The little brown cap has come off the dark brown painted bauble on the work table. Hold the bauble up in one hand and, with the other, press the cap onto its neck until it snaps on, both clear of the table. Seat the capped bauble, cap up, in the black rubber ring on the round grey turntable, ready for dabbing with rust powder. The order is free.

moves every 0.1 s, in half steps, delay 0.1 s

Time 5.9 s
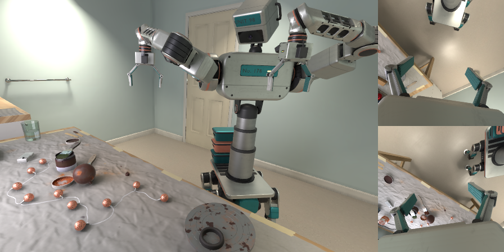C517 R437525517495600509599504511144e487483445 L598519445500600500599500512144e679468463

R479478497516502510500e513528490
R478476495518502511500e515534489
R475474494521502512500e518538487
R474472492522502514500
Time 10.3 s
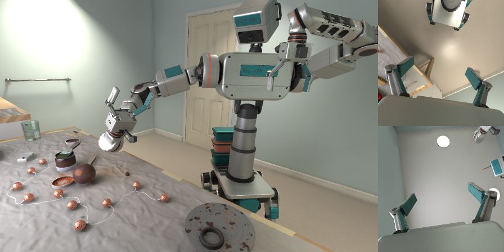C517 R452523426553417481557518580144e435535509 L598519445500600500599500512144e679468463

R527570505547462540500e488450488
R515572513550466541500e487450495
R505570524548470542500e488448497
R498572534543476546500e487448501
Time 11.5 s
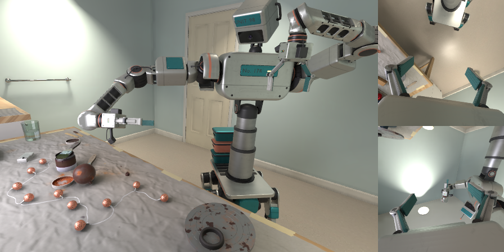C517 R459557440600506493504541591144e430511508 L598519445500600500599500512144e679468463

R483542517423468552500
R472542511424464551500
R464540508425462548500
R456536505429460546500
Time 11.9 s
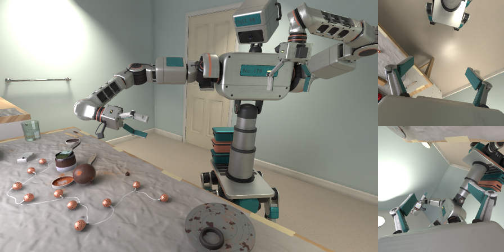C517 R455564442593536504469573561144e429508509 L598519445500600500599500512144e679468463

R450534501433458545500
R444530498436456543500
R438528496441456543500
R433522494444454541500e498488510
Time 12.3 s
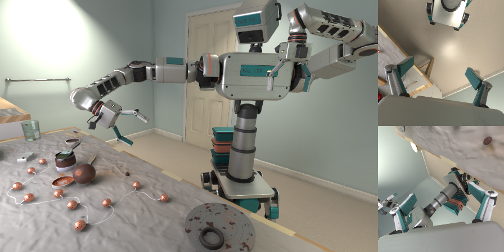C517 R445570442579561507438577517144e429505511 L598519445500600500599500512144e679468463

R431518490448454540500e499490512
R430514486452454538500e498492510
R427510485454454539500e498502514 Le499500498
R427508485458454537500e498502514
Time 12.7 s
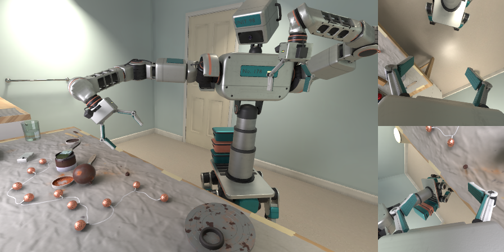C517 R433572440561579505423560478144e429504512 L598519445500600500599500512144e679469463

R422506484460452541500e498506514 Le499500498
R413504479458444546500e497504512
R411500475460442547500e498502510
R417496473467442546500e500502504
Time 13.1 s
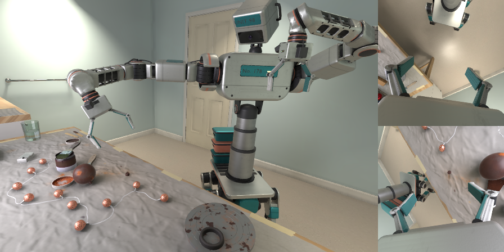C517 R422573438543590501423537449144e428504514 L598519445500600500599500512144e679469463

R430494473476450544500e500502500
R442492470482454542500
R452490467487458539500
R462490465491462537500
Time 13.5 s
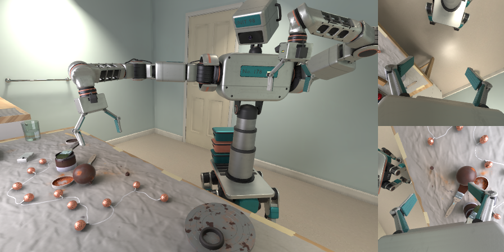C517 R409572433516599496439507421144e428505514 L598519445500600500599500512144e679469463

R472490463495466536500
R480492461496470533500
R488492459498472529500
R493494461497474528500
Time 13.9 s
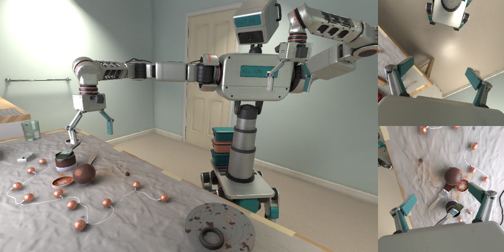C517 R405570426497600495456494410144e429505511 L598519445500600500599500512144e679469463

R500496462498478525500
R503496468499482522500e503494483
R505496469500484518500
R505498473499486516500
